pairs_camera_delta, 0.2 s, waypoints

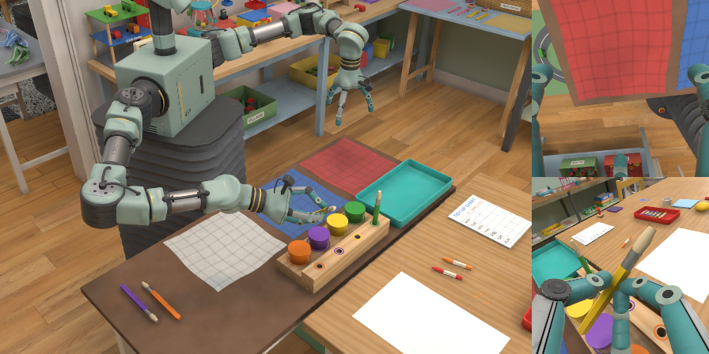R 135 89 1271, 95 20 22, -15 96 -24, 6, tips 0 -19 147, 4 5 145, -7 5 144. L 258 -217 1669, 1 81 59, -39 54 -74, 142, tips 0 82 147, 71 -41 147, -71 -41 147. Base. Camera 1009, -1 -81 -59

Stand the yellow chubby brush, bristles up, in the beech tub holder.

R: position x=+25 y=-6 z=+8 rotation rx=-8.3 ry=-4.7 rz=-14.0 grip=-6 thumb thumb_x=+0 thumb_y=+18 thumb_z=-9 index index_x=-17 index_y=-13 index_z=-14 middle middle_x=+15 middle_y=-10 middle_z=-11 | L: position x=-1 y=+0 z=+0 rotation rx=+0.0 ry=+0.0 rz=+0.1 | base forward=+0 left=-1 turn_left=+0.0
